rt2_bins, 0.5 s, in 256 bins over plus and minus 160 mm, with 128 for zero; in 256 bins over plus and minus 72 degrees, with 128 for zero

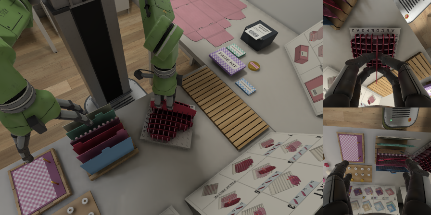R 453 -323 230, 0 0 -100, 0 100 0, 126, tips 18 -74 147, 18 74 147, -18 74 147, -18 -74 147. L 494 -11 124, 9 4 -100, -63 78 -2, 0, tips 19 5 145, 18 -6 145, -18 -6 146, -18 5 146. Base. Camera 737 -251 654, -38 35 -86, 62 78 4

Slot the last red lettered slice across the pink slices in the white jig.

0 128 128 128 128 128 128 0 128 128 128 128 128 128 128 128 128 128 128 128 128 128 118 128 128 128 255 128 128 128 128 128 128 128 128 128 128 128 128 128 128 128
